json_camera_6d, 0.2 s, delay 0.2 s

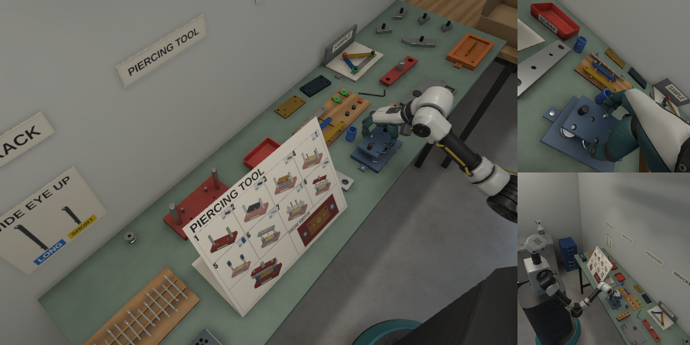R 367 -103 1123, 3 59 80, -75 -52 41, 63, tips 15 8 125, 23 86 126, 7 86 126, -10 41 61, -21 40 55. Base. Camera 917, -2 -58 -82
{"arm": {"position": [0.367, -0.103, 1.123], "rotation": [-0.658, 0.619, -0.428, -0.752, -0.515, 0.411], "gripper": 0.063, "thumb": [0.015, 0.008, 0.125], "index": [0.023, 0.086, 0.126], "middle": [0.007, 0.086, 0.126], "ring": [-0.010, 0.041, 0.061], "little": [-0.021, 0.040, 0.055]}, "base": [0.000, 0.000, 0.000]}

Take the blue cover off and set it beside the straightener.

{"arm": {"position": [0.363, -0.109, 1.082], "rotation": [-0.645, 0.640, -0.418, -0.763, -0.512, 0.395], "gripper": 0.048, "thumb": [0.016, 0.028, 0.123], "index": [0.024, 0.076, 0.125], "middle": [0.006, 0.075, 0.124], "ring": [-0.010, 0.042, 0.059], "little": [-0.022, 0.040, 0.054]}, "base": [0.000, 0.000, 0.000]}
